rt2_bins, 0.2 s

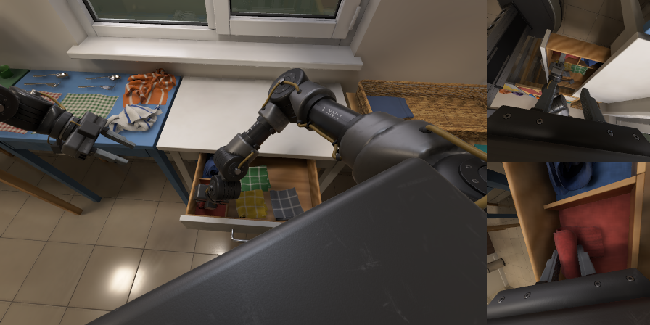R 432 -19 711, 37 33 -87, -37 -81 -46, 31. L 541 123 959, -34 -62 -71, 87 -49 0, 46. Base. Head -26 57. Camera 113 -30 1404, 49 -24 -84, -44 -90 0

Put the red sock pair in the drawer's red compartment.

0 126 126 129 128 128 128 126 128 128 128 128 128 128 148 128 128 128 128 128
